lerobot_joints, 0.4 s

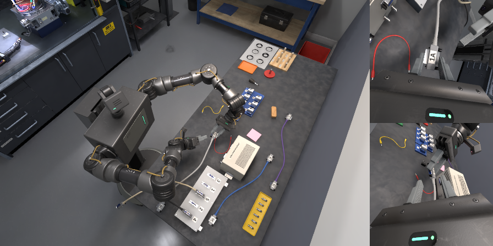R joints 107 1 -117 120 -10 -50 -106, 467 165 184, 51 76 -40, 69 -9 71, 44. L joints 104 37 -115 76 -70 58 -124, 529 247 141, -38 -57 -73, -87 -6 49, 35. Torso joints 678. Base. Camera 632 -418 1332, -23 47 -85, 92 40 -2
{"right_j1.pos": 106.6, "right_j2.pos": 1.4, "right_j3.pos": -117.4, "right_j4.pos": 120.0, "right_j5.pos": -10.0, "right_j6.pos": -50.2, "right_j7.pos": -106.1, "right_grip.pos": 40, "left_j1.pos": 104.3, "left_j2.pos": 36.5, "left_j3.pos": -114.8, "left_j4.pos": 76.0, "left_j5.pos": -70.4, "left_j6.pos": 57.8, "left_j7.pos": -124.3, "left_grip.pos": 32, "t1.pos": 678.4, "forward.pos": 0.0, "left.pos": 0.0, "turn_left.pos": 0.0}

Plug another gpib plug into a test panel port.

{"right_j1.pos": 106.6, "right_j2.pos": 1.4, "right_j3.pos": -117.5, "right_j4.pos": 120.0, "right_j5.pos": -10.0, "right_j6.pos": -50.2, "right_j7.pos": -106.2, "right_grip.pos": 40, "left_j1.pos": 107.5, "left_j2.pos": 34.1, "left_j3.pos": -118.8, "left_j4.pos": 77.8, "left_j5.pos": -70.2, "left_j6.pos": 65.3, "left_j7.pos": -111.5, "left_grip.pos": 0, "t1.pos": 678.7, "forward.pos": 0.0, "left.pos": 0.0, "turn_left.pos": 0.0}
